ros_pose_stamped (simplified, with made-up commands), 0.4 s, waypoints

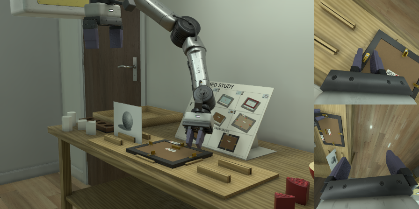R 506 -73 1150, 1 3 -100, 39 -92 -2, 94. L 535 239 826, 30 -57 -77, -89 -46 -1, 23. Base. Camera 1354 -549 1140, -78 60 -16, 61 79 0
right_pose: {position: {x: 0.5056, y: -0.0732, z: 1.1497}, orientation: {x: -0.980, y: -0.196, z: -0.008, w: 0.012}}
right_gripper: {position: 0.0940}
left_pose: {position: {x: 0.5353, y: 0.2386, z: 0.8255}, orientation: {x: 0.803, y: -0.489, z: 0.293, w: 0.175}}
left_gripper: {position: 0.0231}
base: {forward: 0.0000, left: 0.0000, turn_left: 0.000}

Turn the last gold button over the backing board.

right_pose: {position: {x: 0.5055, y: -0.0735, z: 1.1495}, orientation: {x: -0.980, y: -0.197, z: -0.008, w: 0.012}}
left_pose: {position: {x: 0.5309, y: 0.2394, z: 0.8095}, orientation: {x: 0.689, y: -0.638, z: 0.251, w: 0.235}}
base: {forward: 0.0003, left: 0.0006, turn_left: 0.000}
